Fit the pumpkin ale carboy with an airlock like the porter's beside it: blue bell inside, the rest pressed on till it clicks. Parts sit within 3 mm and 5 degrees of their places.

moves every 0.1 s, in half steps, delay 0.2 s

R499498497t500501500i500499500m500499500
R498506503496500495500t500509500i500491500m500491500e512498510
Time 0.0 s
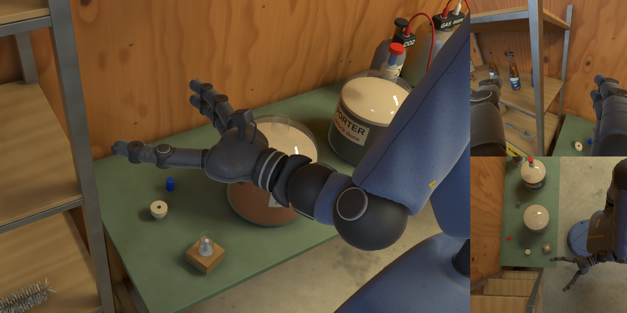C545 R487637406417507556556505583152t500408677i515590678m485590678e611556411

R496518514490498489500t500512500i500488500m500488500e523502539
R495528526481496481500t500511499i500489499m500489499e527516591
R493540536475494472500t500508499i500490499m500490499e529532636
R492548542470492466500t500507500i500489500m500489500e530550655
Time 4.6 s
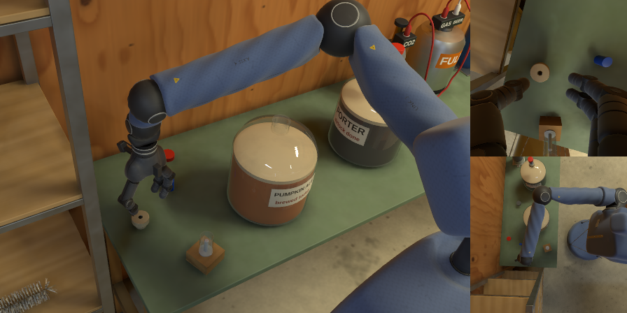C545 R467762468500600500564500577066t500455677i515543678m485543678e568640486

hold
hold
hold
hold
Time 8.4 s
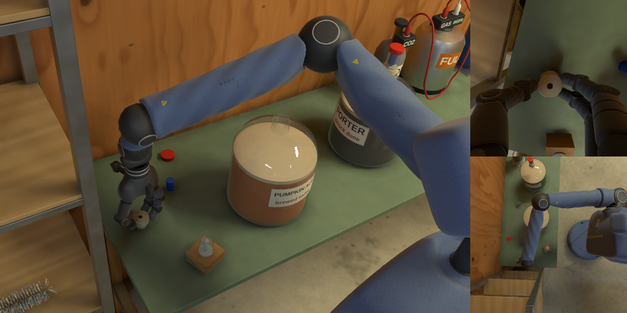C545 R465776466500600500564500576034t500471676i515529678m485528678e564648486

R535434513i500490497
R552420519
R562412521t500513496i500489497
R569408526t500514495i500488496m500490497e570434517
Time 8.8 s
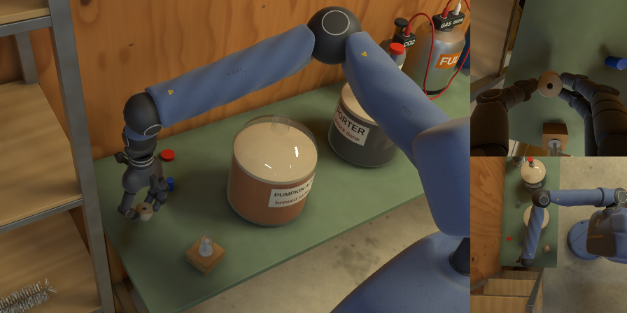C545 R470765468500600500564500576034t500472676i515529678m485527678e572639489

R573406528
R574408526499498497500
R575410527
R575412527
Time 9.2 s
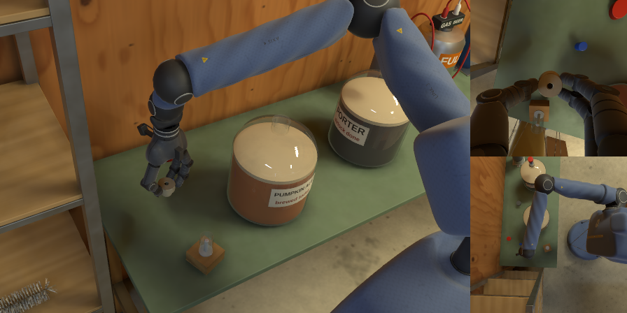C545 R483747473499600500564500576033t500472676i515528678m485527678e586627492

R577412528
R579414529500500496500
R580416530
R580418528
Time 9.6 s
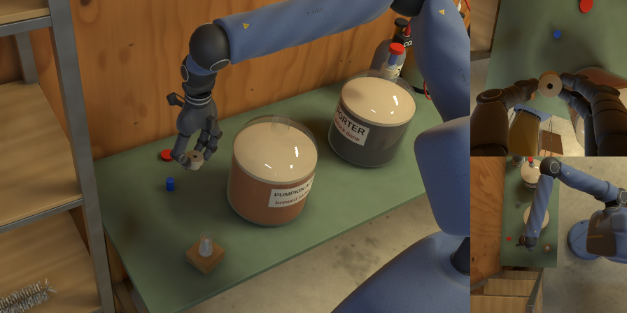C545 R503725481500600501564500577033t500472676i515528678m485527678e610612495

R583420530501500498500
R585422531e589456488
R586424532
R586428529e586450470
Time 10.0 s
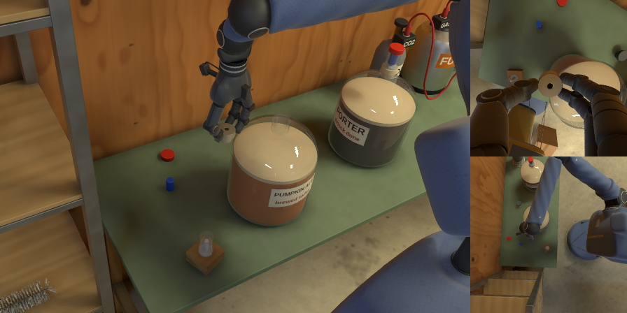C545 R519710487500600501564499577033t500472676i515528678m485527678e626605494

R585436531e581426441
R578444527e569418426
R567456522e556436436
R553474518e542468465
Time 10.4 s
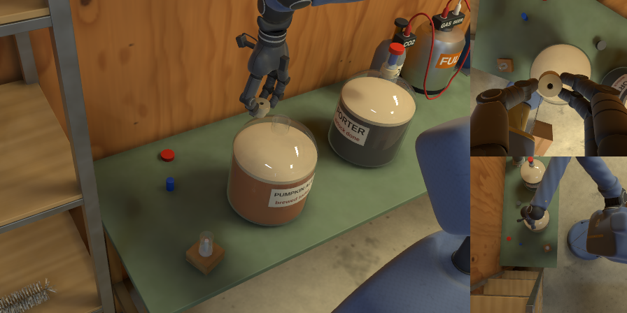C545 R541694495500600501564499577033t500472676i515528678m485527678e650587482

R538490515501498498500
R522498510
R507498500501500498500
hold
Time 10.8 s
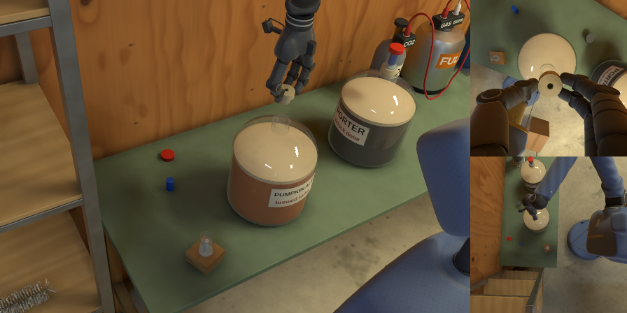C545 R552689499501600501563498578033t500472676i515528678m485527678e659583477

hold
hold
hold
R495512492
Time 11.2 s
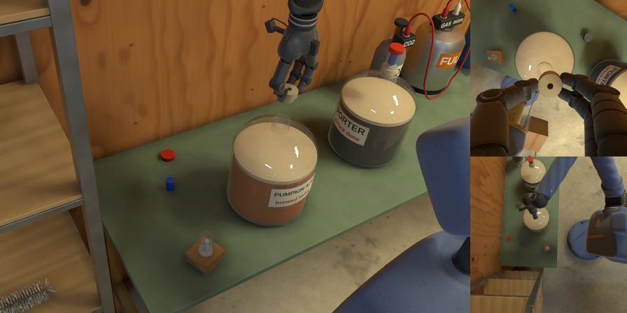C545 R552689499501600502563498578033t500472676i515528678m485527678e658583477

R493528486
R491536485
R493536488
R495536492
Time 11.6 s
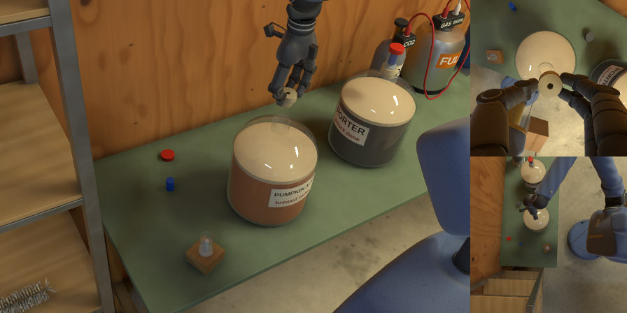C545 R551694497502600502563498578033t500472676i515528678m485527678e657585479

R499532494
R499524497
R499516497
R498510496
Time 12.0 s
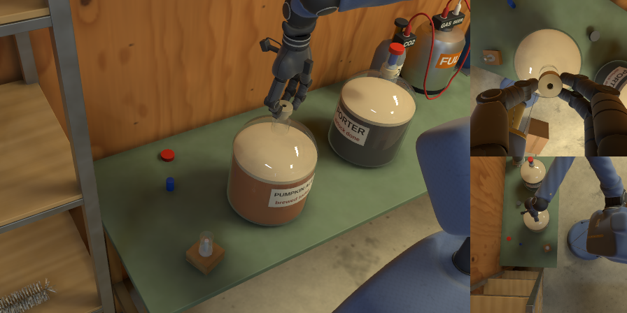C545 R551702496502600502563498578033t500472676i515528678m485527678e656589483

R498506496
R499502497
R499500497
hold
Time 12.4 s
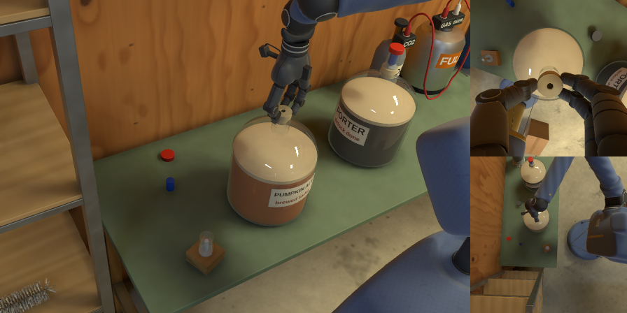C545 R551704496502600502563498578035t500471676i515529678m485528678e656590484

hold
R499506497t500518494i500485495m500486496
R499512497t500528489i500476492m500478493
R498514499t500533486i500472490m500474491
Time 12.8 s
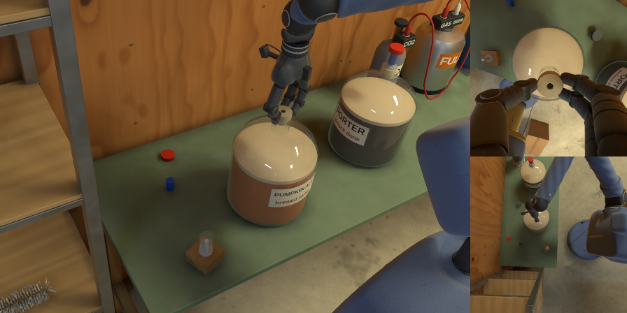C545 R551705496501600502563498578035t500471676i515529678m485528678e655590484

R498512499
R499514497
R499516497t500533485e498506506
R501516498
